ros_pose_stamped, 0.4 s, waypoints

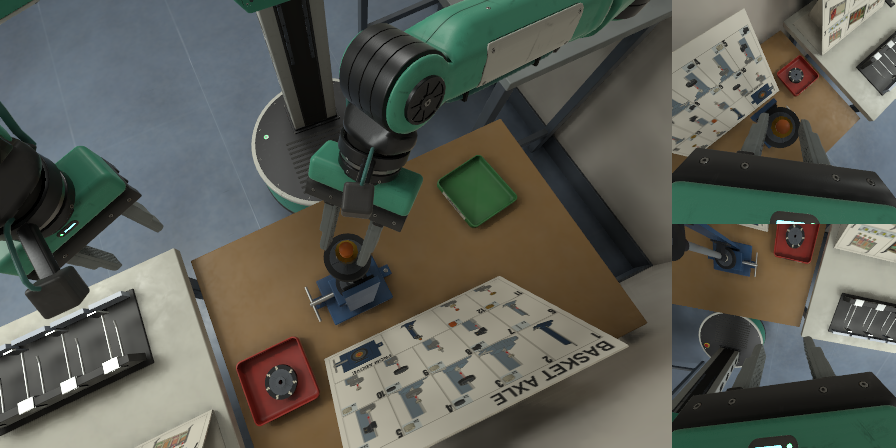R 574 -332 437, -1 0 -100, 44 -90 0, 50. L 653 -105 379, 38 -38 -84, -71 -71 0, 40. Base. Camera 757 -125 812, -30 4 -95, 34 94 -7
right_pose: {position: {x: 0.5744, y: -0.3321, z: 0.4371}, orientation: {x: 0.974, y: 0.228, z: -0.005, w: 0.001}}
right_gripper: {position: 0.0503}
left_pose: {position: {x: 0.6525, y: -0.1046, z: 0.3787}, orientation: {x: 0.886, y: -0.367, z: 0.261, w: 0.108}}
left_gripper: {position: 0.0398}
base: {forward: 0.0000, left: 0.0000, turn_left: 0.000}

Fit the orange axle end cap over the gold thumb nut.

right_pose: {position: {x: 0.5737, y: -0.3320, z: 0.4362}, orientation: {x: 0.974, y: 0.228, z: -0.005, w: 0.001}}
left_pose: {position: {x: 0.6031, y: -0.0552, z: 0.4197}, orientation: {x: 0.886, y: -0.366, z: 0.261, w: 0.108}}
left_gripper: {position: 0.0798}
